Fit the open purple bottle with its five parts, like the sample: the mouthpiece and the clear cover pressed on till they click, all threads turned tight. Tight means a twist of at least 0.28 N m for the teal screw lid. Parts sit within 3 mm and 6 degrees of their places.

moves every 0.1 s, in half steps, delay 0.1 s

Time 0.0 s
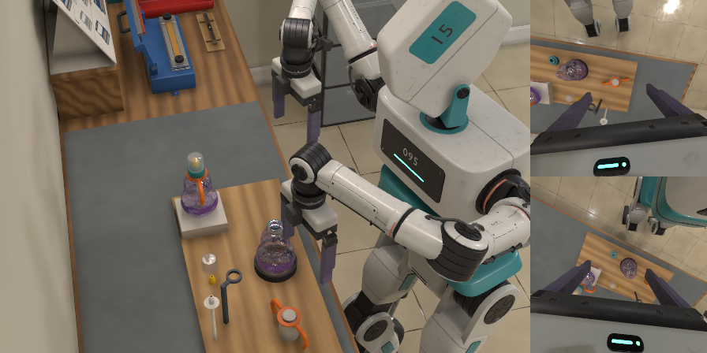C545 R512800584500600500550500414128e528738657 L514816504500600500550500414128e574760459

hold
B501500495
B502500482
B504500465
L498500503 B507500451
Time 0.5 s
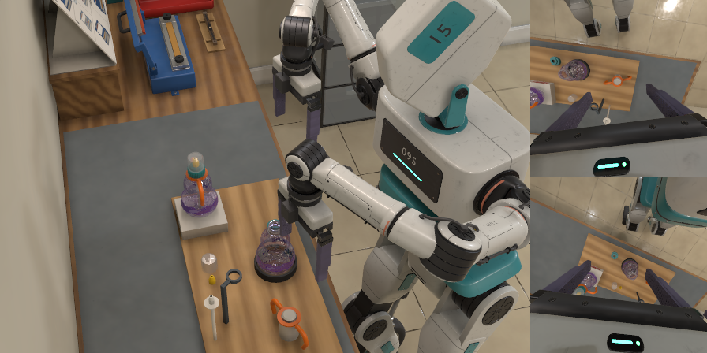C545 R512800587500600500547500412128e529738659 L512816507500600500547500412128e571760460

R501500503 B508499441
R499500502 B508499435
R501500503 B508500435
B508500440
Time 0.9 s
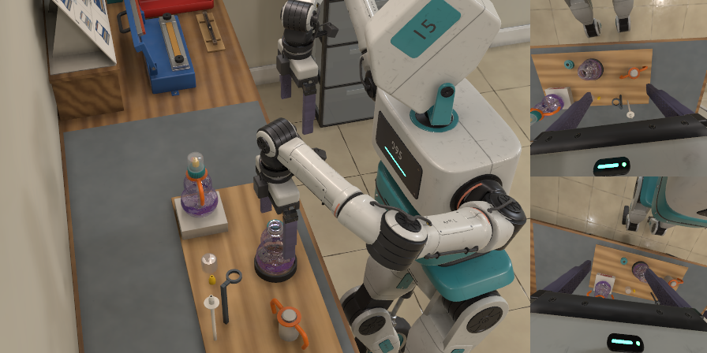C545 R514800602500600499530500405128e543738669 L498816524500600500530500405128e550760466

B507500450
B505500464
B502500481
R499500497
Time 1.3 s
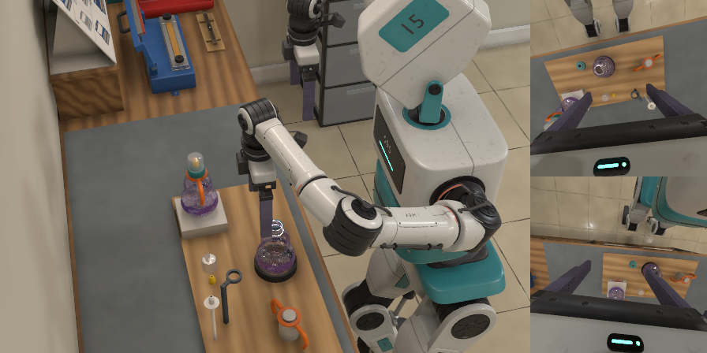C545 R517801613500600499516499401128e557738676 L491816537500600500517500401128e532760474

L502500497
hold
hold
R500500500
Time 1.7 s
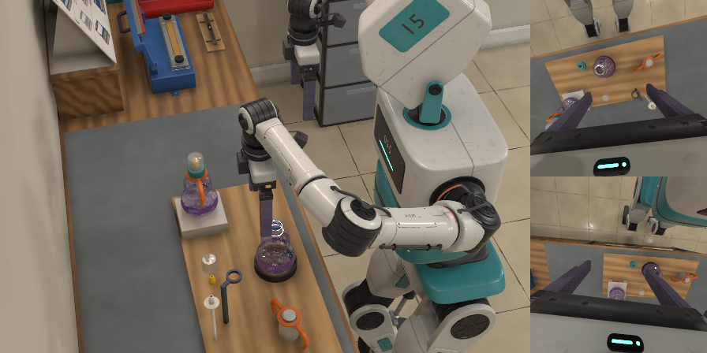C545 R517801613500600500516500401128e558738676 L491816537500600500517500401128e531760475

hold
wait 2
R500500504500502500500
R498498506497504501500
R498496511496506502500
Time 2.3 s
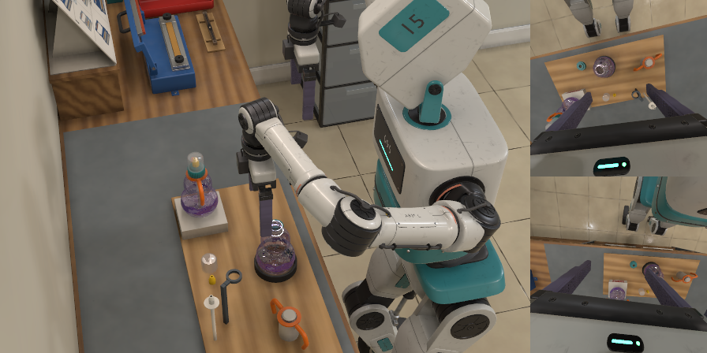C545 R517800613500600499515499401128e558738676 L491816537500600500516500401128e531760475

R498496518496508502500e519508515
R499496521494512501500e524512518
R498494522492514502500e524518522
R496494526491514504500e526524526
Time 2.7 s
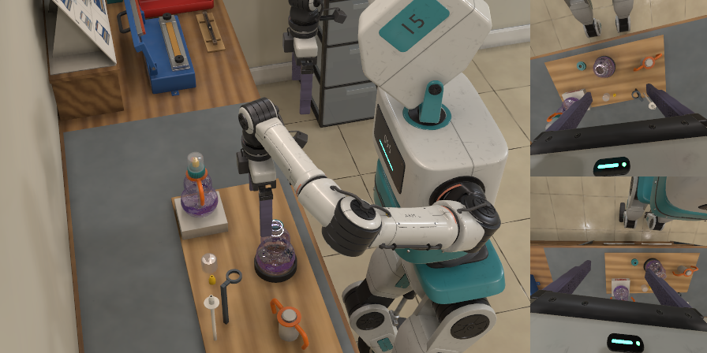C545 R516799617498600495508495400128e562741680 L491816537500600500516500401128e531760475

R498496529491516504500e528528527
R501498529489518502500e528534530
R499500528486516500500e527540532
R500502526484516499500e525546532
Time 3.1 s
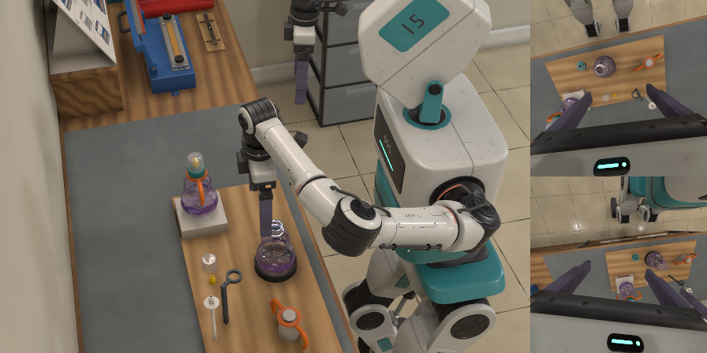C545 R516799623495599486495486401128e568748686 L491816537500600500516500401128e531760475

R501504524483516501500e521550530
R503508518481514500500e518556531
R501512513481512497500e511560528
R500514507482510495500e501560524
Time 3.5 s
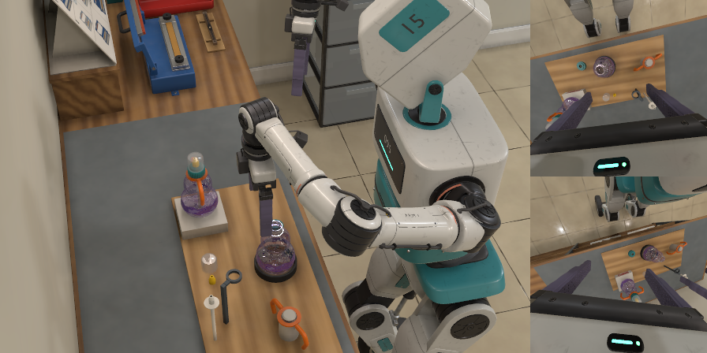C545 R516800628493596472484471406128e573760694 L491816537500600500516500401128e531760475

R502516501482506495500e495564523
R503516492482504495500e488564519
R501516484482500495500e475564513
R499518478484496495500e464562508
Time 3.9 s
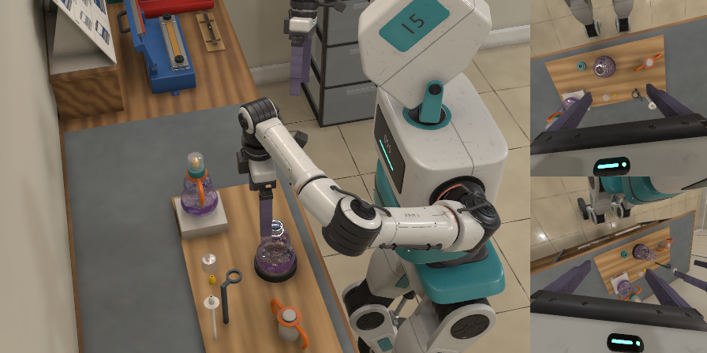C545 R516803627495591458479458412128e571775699 L491816537500600500516500401128e531760475

R502518471487492494500e457554504
R502514463490490494500e449550498
R501512461493488496500e440544493
R503512457496486495500e436536488 Le500500500
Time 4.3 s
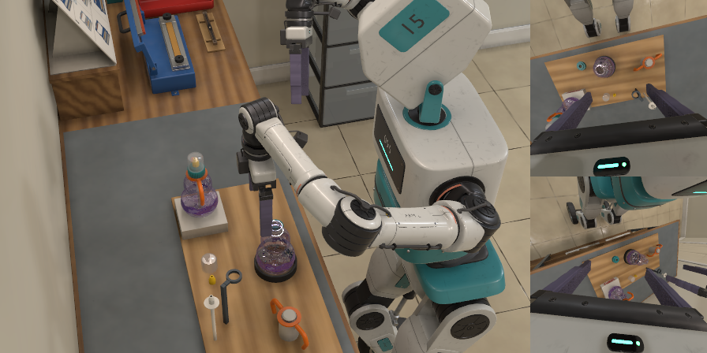C545 R517807620502586449482450415128e562787700 L491816537500600500516500401128e531760475

R505508456499484497500e434524484
R507506452504482498500e428510478 Le500498500
R507508455506482499500e435498475 Le502500501
R509506460511482502500e439488473 Le502500501
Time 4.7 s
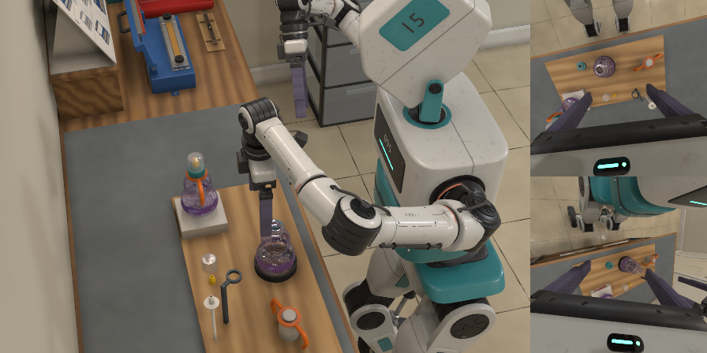C545 R518809610510587451492452413128e547792696 L491816537500600500516500401128e531759475

R508506465513484501500e443480471
R508506469515486502500e447474469
R507506474517486506500e454464468
R507506478519488507500e461456468
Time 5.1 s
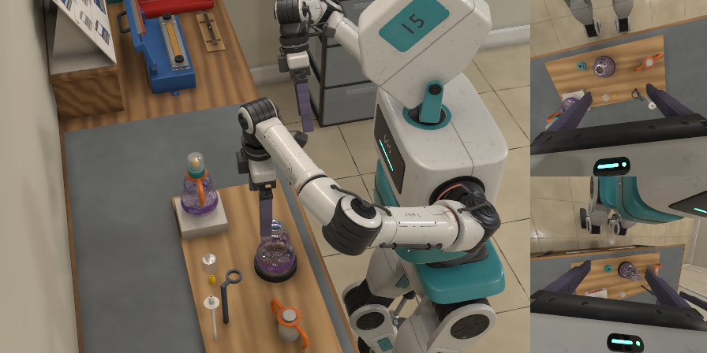C545 R520810603514592463504462408128e534788689 L491816537500600500516500401128e531759475

R505504484519490507500e467458470
R504504490519492507500e473460471
R502506494521494508500e478456472
R500504496521496508500e483456475
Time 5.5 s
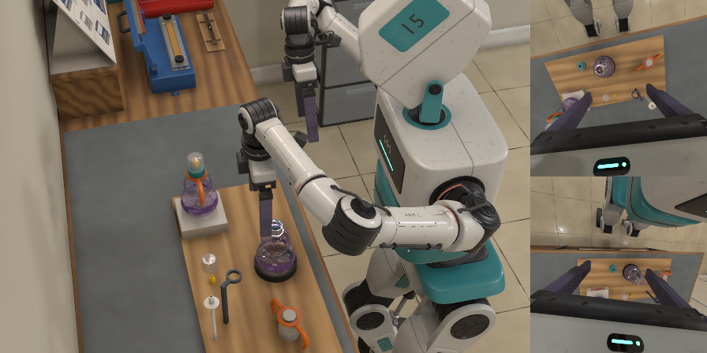C545 R521811600510597479513477403128e526779682 L491816537500600500516500401128e531759475

R498502499518496509500e489460476
R499502502516498508500e492464479
R498502503515498507500e495468482
R498500503512500507500
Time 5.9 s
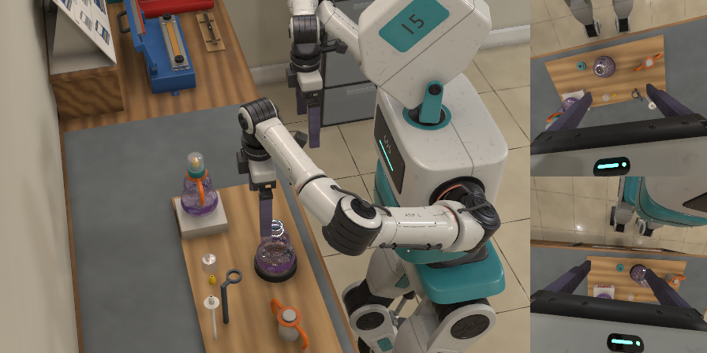C545 R520812600504600493516492402128e523770676 L491816537500600500516500401128e531759475

R498500503508500505500e500478488
R498500503507500504500e504480493
R497500501505500503500
hold
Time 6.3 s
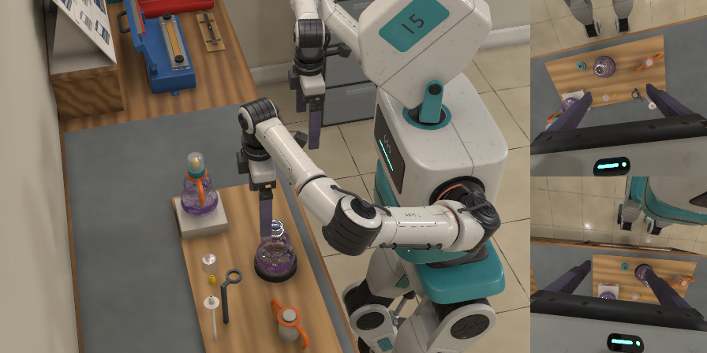C545 R520812601500600499516499401128e523764674 L491816537500600500516500401128e531759475

hold
hold
L504508493500494500500
L507518485500486500500
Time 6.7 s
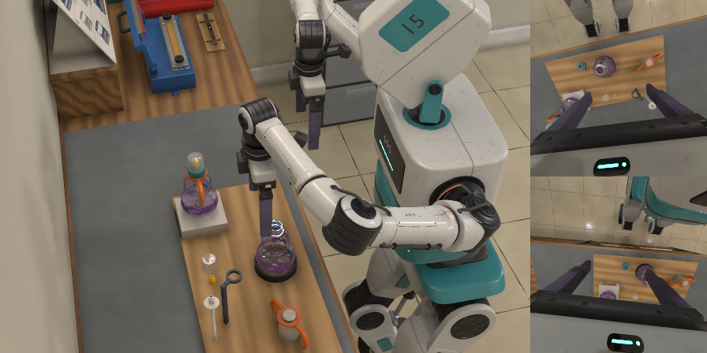C545 R520812600500600500516500401128e523764673 L491816537500600500517500401128e531759475

R500500500 L512532474500470500500
L516544463500454500500
L518552457500440500500
L521556456500428500500
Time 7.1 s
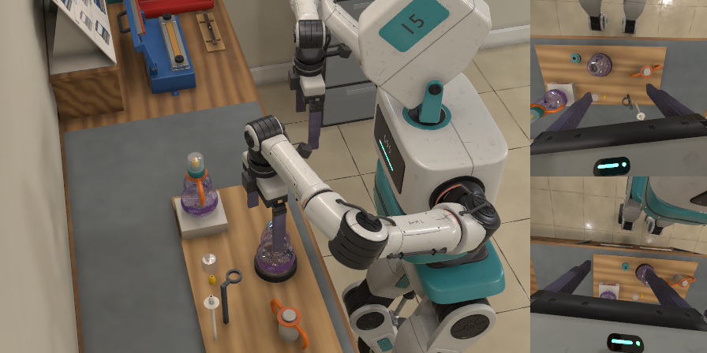C545 R520812601500600500516500401128e523764673 L494824531500600500544500410128e534761468

L521554456500422500500
L520552458501420498460
L518550460501420498460e524508466
L518550460500420500460e525504468
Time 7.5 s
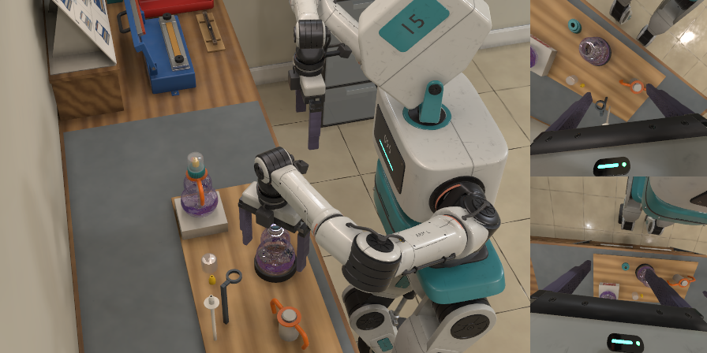C545 R520812600500600500516500401128e523764673 L499836521500600500587500451128e539765459

L518550460500420500500e524508470
L518554460500422500460
L518558460500422500480
L518560460500424500500
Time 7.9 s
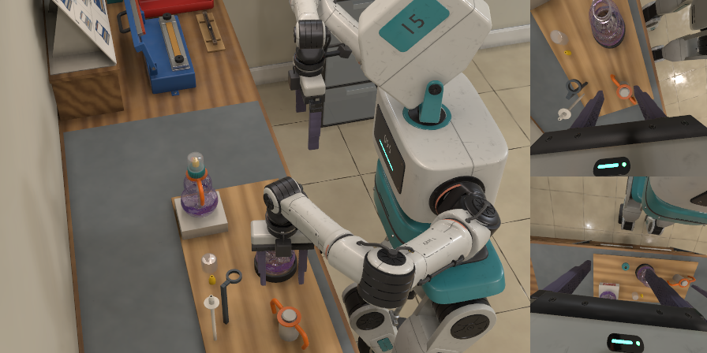C545 R520812600500600500516500401128e523764673 L503848512500600500600500509070e544767452

L517558466500436500500
L512554474500452500500
L507542485500470500500
L504528493500486500500e499502502
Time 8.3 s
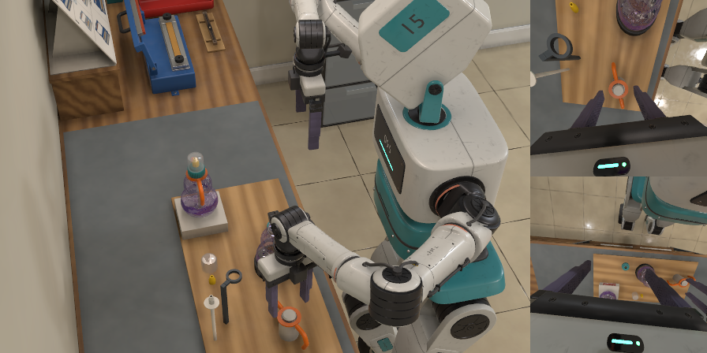C545 R520812600500600500516500401128e523764673 L506861505500600500586500551070e548772446

L501514498e498496503
L500506500e495504504
L500502500500500500500
L498500499
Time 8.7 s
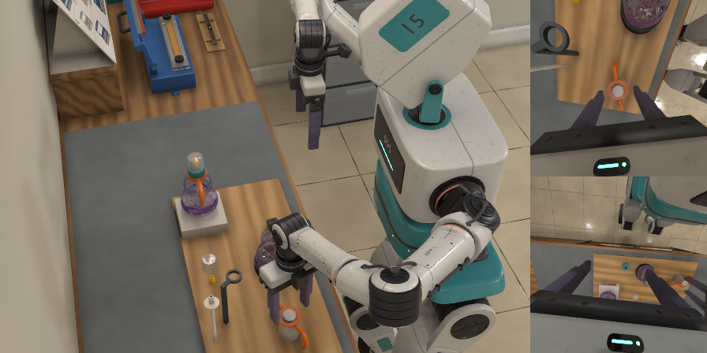C545 R520812600500600500516500401128e523764673 L506864505500600500584500554070e548773446

hold
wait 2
L500506500
L498514499
L498522499
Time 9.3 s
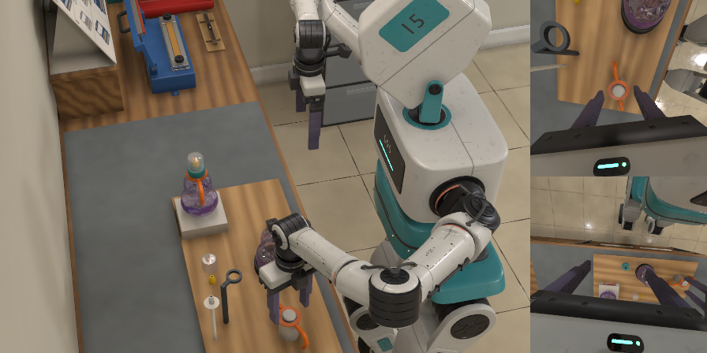C545 R520812600500600500516500401128e523764673 L506864505500600500584500554070e547774446

L500524500
L500518500
L500510500500500500460
L501506498500500500460
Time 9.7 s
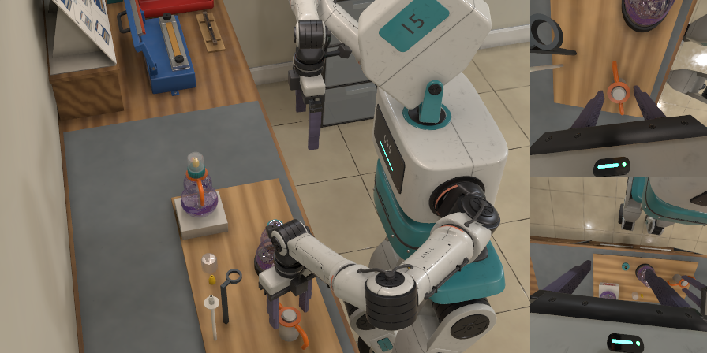C545 R520812600500600500516500401128e523764673 L506868505500600500584500554070e546776446

L501504498500500500460
hold
L500500500500500500460
L500500500500500500490
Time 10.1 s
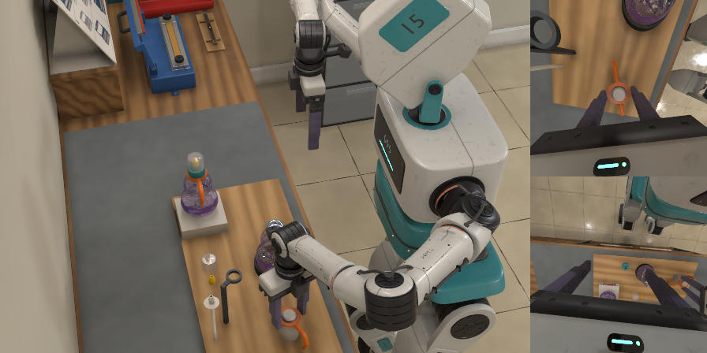C545 R520812600500600500516500401128e523764673 L506869504500600500584500554053e546776446

L500498500500500500490
L500492500500500500490
L499484502
L499470502
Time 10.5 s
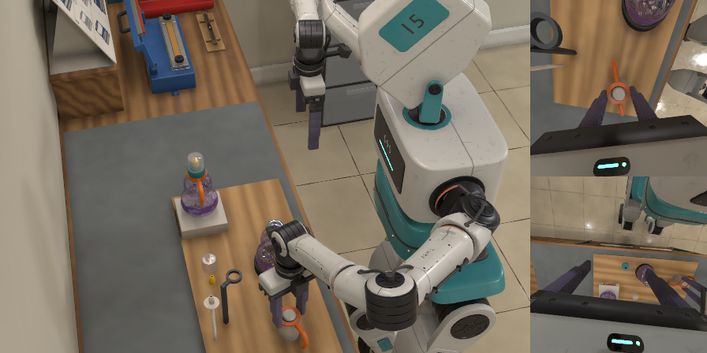C545 R520812600500600500516500401128e523764673 L506868504500600500584500554053e547776446

L496456502498502499500
L489440510500506500500
L481428519500508500500e495462518
L469422537498512499500
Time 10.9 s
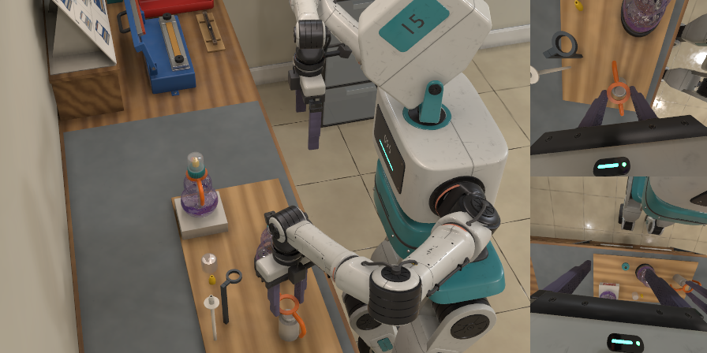C545 R520812600500600500516500401128e523764673 L504857506500600500585500552053e547772446

L459422557498516499500
L457428579500518500500
L462436594502518501500
L476450608502520501500
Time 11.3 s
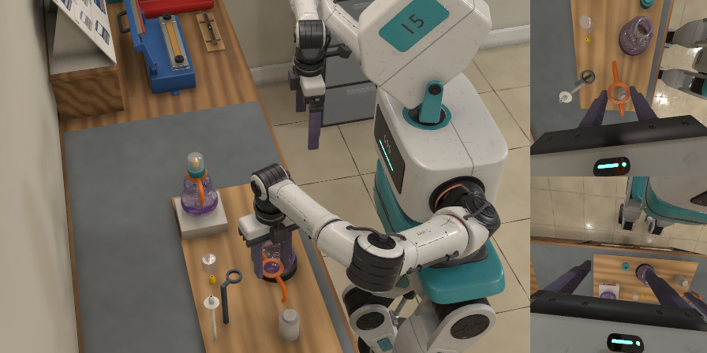C545 R520812600500600500516500401128e523764673 L496840520501600500591500541053e540764458

L491466615500520500500
L511488613500518500500e465484585
L525508606502514501500e473490576
L528528579502510501500
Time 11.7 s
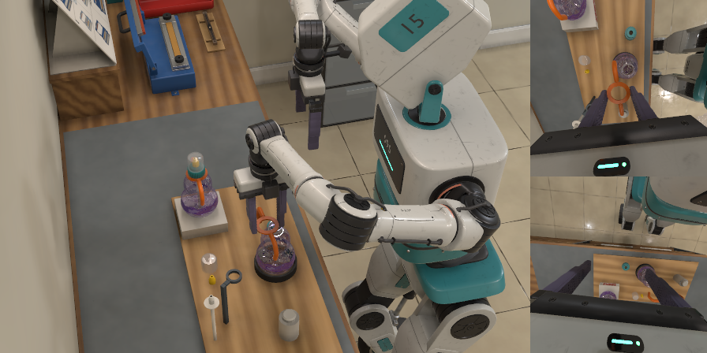C545 R520812601500600500516500401128e523764673 L495835545501600499596499528053e530760477

L522544547502508501500
L512544519
L504532505
L503518499
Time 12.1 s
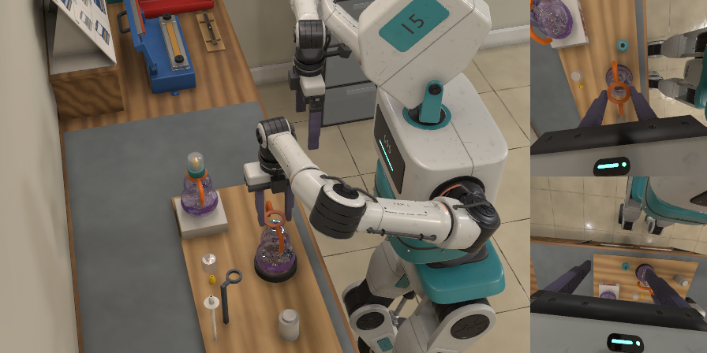C545 R520812600500600500516500401128e523764673 L499843554500600500597500523053e526762486

L500508500
hold
hold
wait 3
L501508498
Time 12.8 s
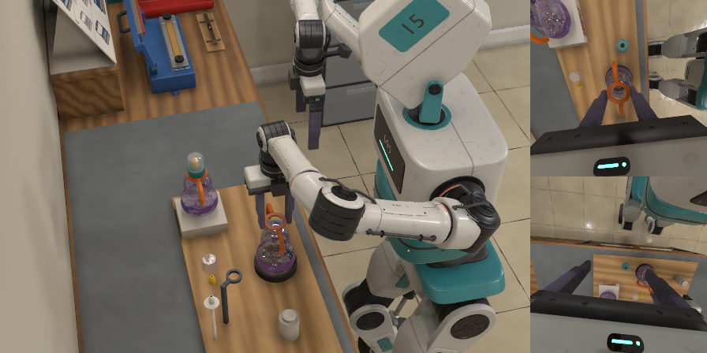C545 R520812600500600500516500401128e523764673 L499845555500600500597500523053e526763486

L502518497
L501526498
L500528500
L502522501
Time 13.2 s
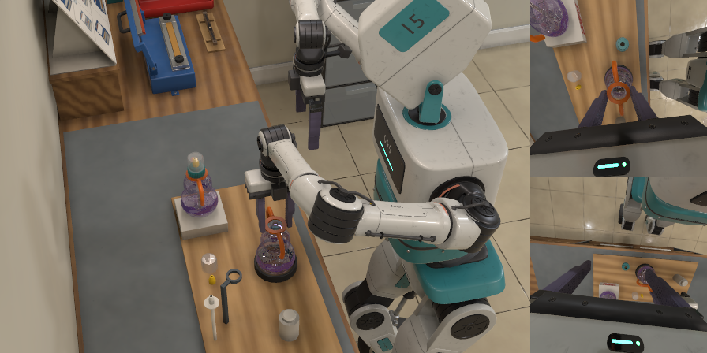C545 R520812600500600500516500401128e523764673 L500848554500600500597500523053e525765485

L502512501500500500517
L500504500
L498502499
L500502500
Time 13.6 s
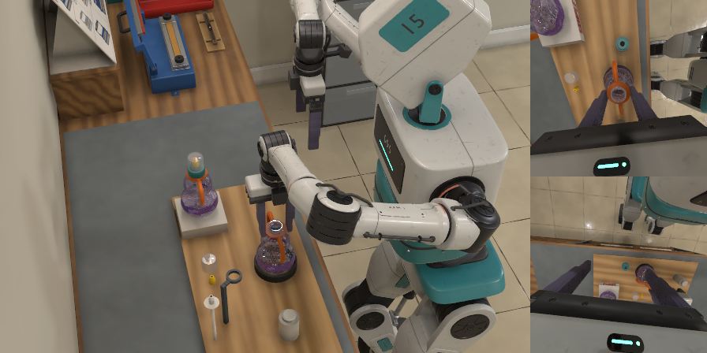C545 R520812600500600500516500401128e523764673 L500851554500600500597500523053e524766486

hold
L500500500
hold
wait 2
R497510498500498500500 L500488500
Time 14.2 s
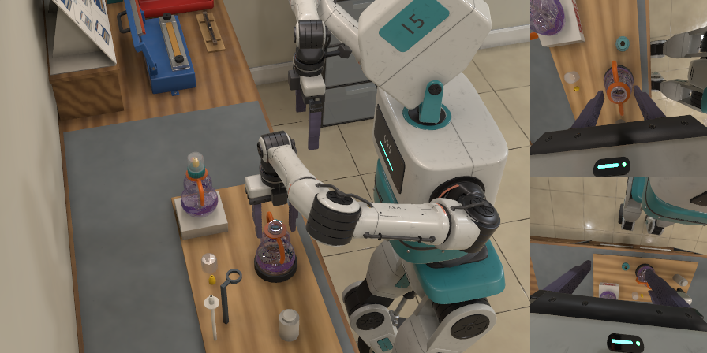C545 R520812600500600500516500401128e523764673 L500852554500600500597500523070e524766486

R491526492500496500500 L500474500
R484550485500492500500 L496454495
R475572480500486500500 L489440484
R467592474500478500500e470536483 L470444457
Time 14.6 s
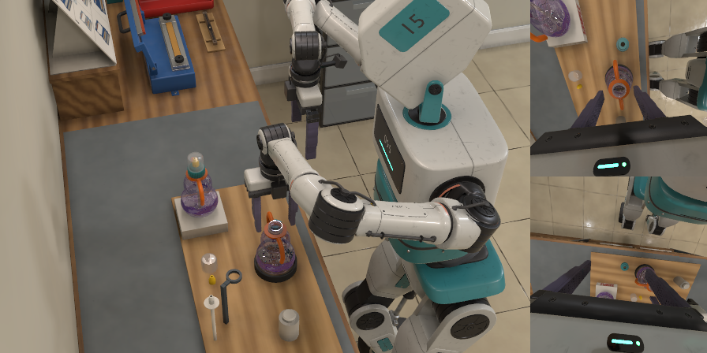C545 R517820598500600500521500402128e520767672 L499844553500600500597500523070e525764485

R461608468500470500460e467538477 L451456428500500500460
R459614464499466502460 L439470409
R460616465499466502460 L431480400e517506454
R461618468499466502500 L428490397e513512461
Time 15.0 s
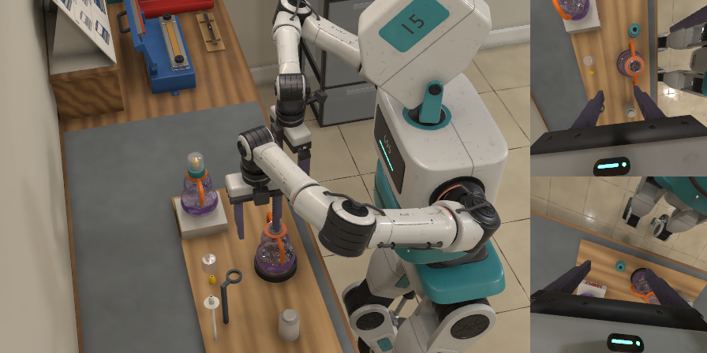C545 R509844591501600501543500410126e513776667 L488835537500600500597500523070e530762476

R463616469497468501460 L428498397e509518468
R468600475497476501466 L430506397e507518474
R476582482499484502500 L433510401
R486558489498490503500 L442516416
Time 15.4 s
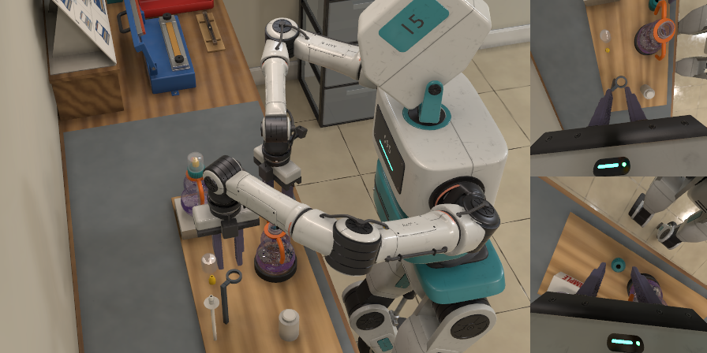C545 R501868585501600500561499421060e507788660 L472835514500600501597499523030e532766468

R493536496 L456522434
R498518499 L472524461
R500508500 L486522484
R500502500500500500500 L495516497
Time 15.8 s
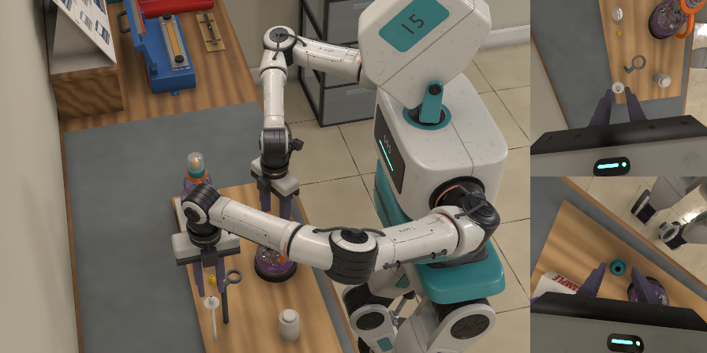C545 R500876584500600500563500423060e505793658 L464840501500600500597499523030e531771467

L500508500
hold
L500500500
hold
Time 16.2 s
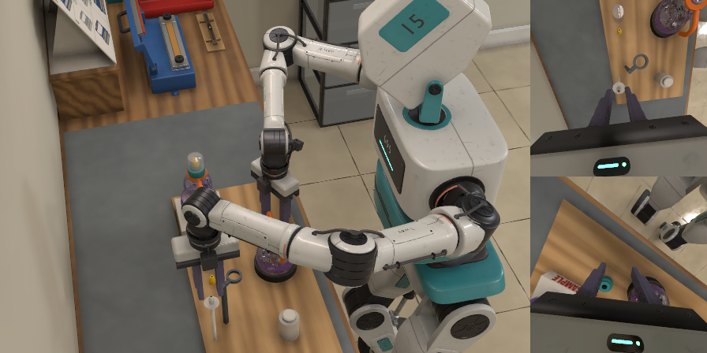C545 R500876584500600500563499423060e505793658 L464841501500600500597500523030e530772467

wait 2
R500488500500502500500 L500506500
R498476503500506500500 L500516500
R488458516500520500500 L502526501
R476442527500536500500 L502528501
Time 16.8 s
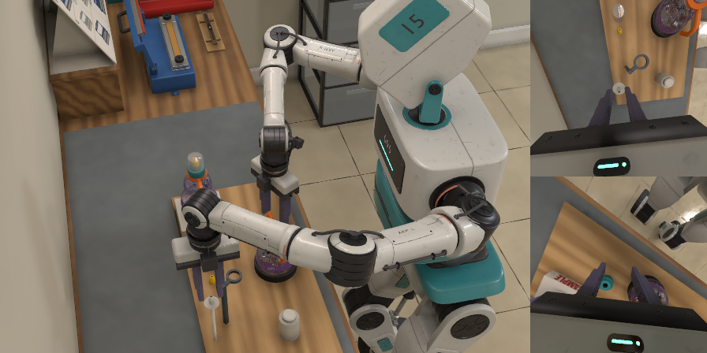C545 R500873584500600500562500421060e506792658 L464843501500600500597500523030e530772466

R463432540500556500500 L500520500
R453430551501572498500 L500512500500500500470
R449430555501578498500e526466533 L500506500
R449434555502576501500 L500504500
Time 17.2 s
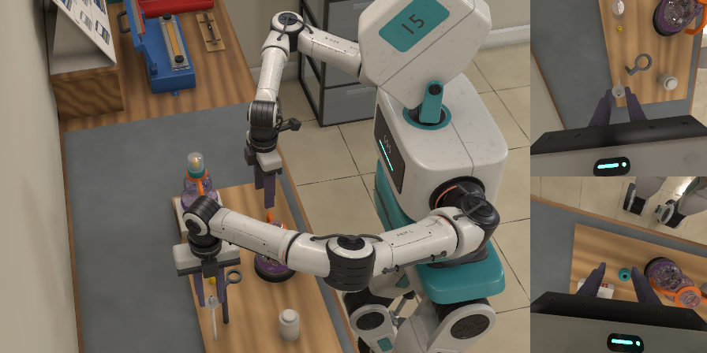C545 R492859593500600499525499403060e511786666 L464848501500600500597500523030e530774466

R456442550502562501500
R465452540501544498500
R476468527501526498500
R483482515502514501500
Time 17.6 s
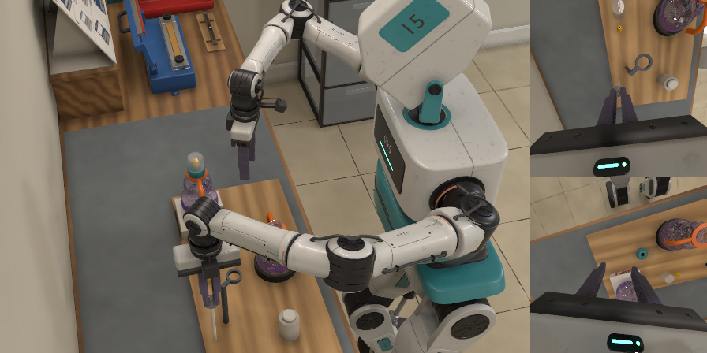C545 R482846604501600500478500403060e515781671 L464848501500600500597500523010e530775466

R492490509502506501500 L500494500
R494494506500504500500 L499486502
L496476514
L492470528
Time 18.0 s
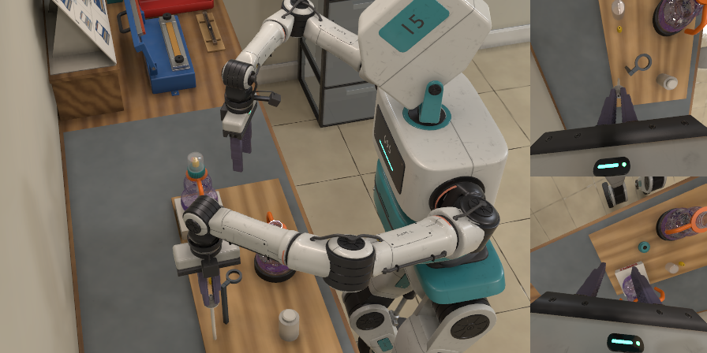C545 R480843606500600500470500405060e516780672 L464847501500600500597500523010e530774466

R500500500 L487466546
L488460561
L491452577
L498446589
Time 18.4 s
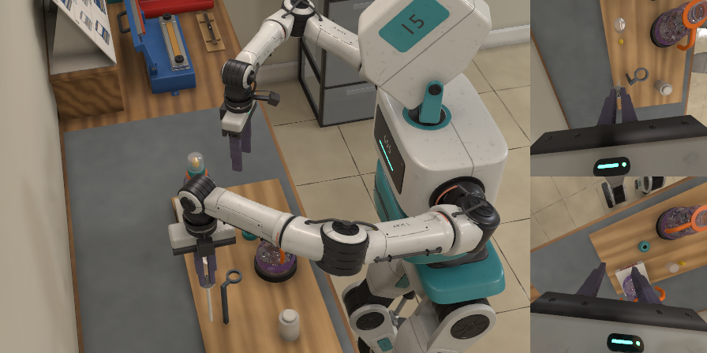C545 R480842606500600500470500405060e516780672 L461839511500600500597500523010e527771474

L508442595
L522438597e496462562
L538436593
L555436585
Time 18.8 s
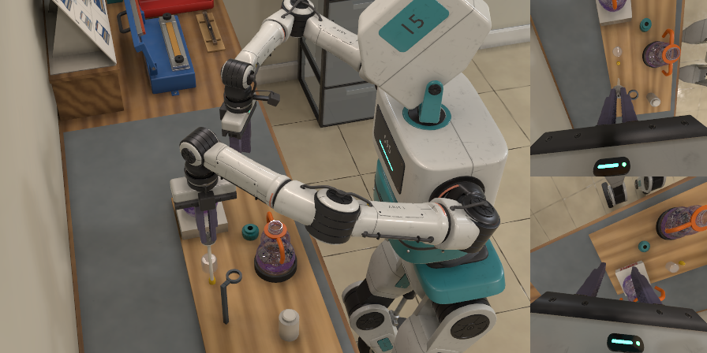C545 R480842606500600500470500405060e516780672 L463826532500600500597500523010e524765488

L572440574
L584444562
L592450549
L596458535
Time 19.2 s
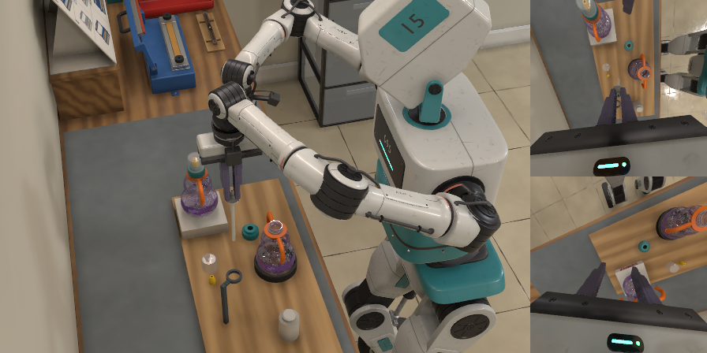C545 R480842606500600500470500405060e516780672 L478813549499600499597501523010e528755493

L586472521e527466479
L571486512
L544502505
L521514501
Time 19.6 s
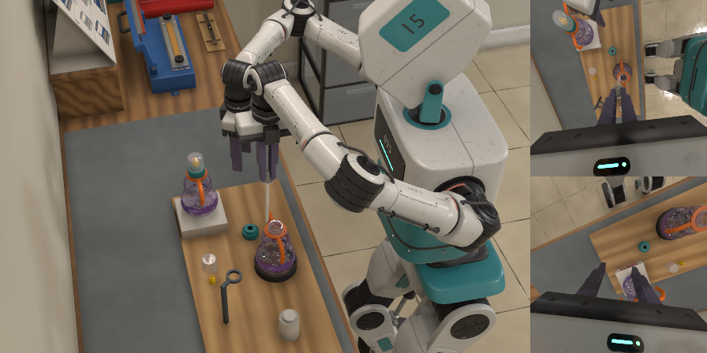C545 R480842606500600500470500405060e516780672 L497806554499600500597501523010e533748489

L506514499
hold
L500502500
hold
